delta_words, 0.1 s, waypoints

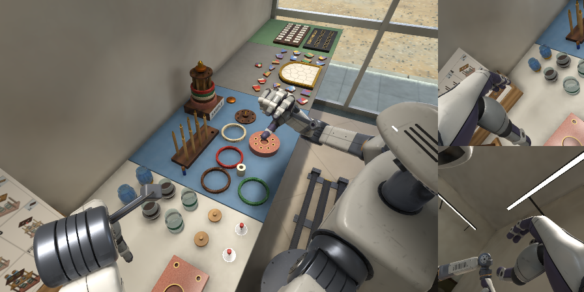R 103 348 379, -57 0 -82, 11 -99 -8, 56, tips 15 11 124, 23 82 126, 6 82 125, -10 40 66, -22 39 60. L -230 462 181, 0 100 0, 68 0 -73, 96, tips 15 12 123, 21 -106 124, 4 -106 125, -13 -107 122, -28 -104 102. Base. Camera 792, -2 74 67, 100 3 0

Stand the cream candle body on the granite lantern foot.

R left 51 up 23 away 26 tipnear 11 cw 9 tipright 10 close 1t500500500i500499500m500500500r500500500l500500500 L right 0 B500499500
